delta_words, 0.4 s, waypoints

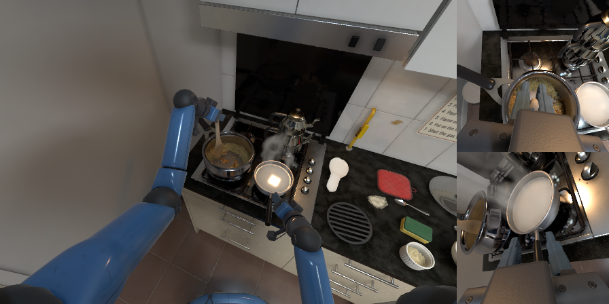R 197 710 355, -8 57 82, 76 56 -32, 42. L -35 545 650, 44 72 53, 77 0 -64, 14. Base. Head 0 50. Camera 911, 0 77 64, 100 0 0

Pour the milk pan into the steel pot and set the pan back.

R right 0 L right 5 near 49 tipaway 0 close 13 B500500500 E501500
